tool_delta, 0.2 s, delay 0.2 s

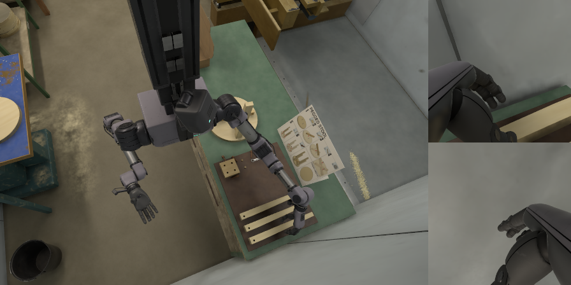R -265 1165 170, 35 -83 -44, 45 56 -69, 96, tips 15 -12 123, 26 105 124, 5 106 125, -16 106 122, -40 102 103. L 466 1426 130, -47 87 -18, -31 3 95, 44, tips 15 -17 124, 23 -76 125, 5 -77 125, -13 -77 121, -34 -77 109. Base. Camera 2409, 5 92 40, 100 -5 0

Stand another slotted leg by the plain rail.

R500500500t500500500r500500500 L494498525500500501499t500501500i500499500m500500500r500501500l500500500 B500500500
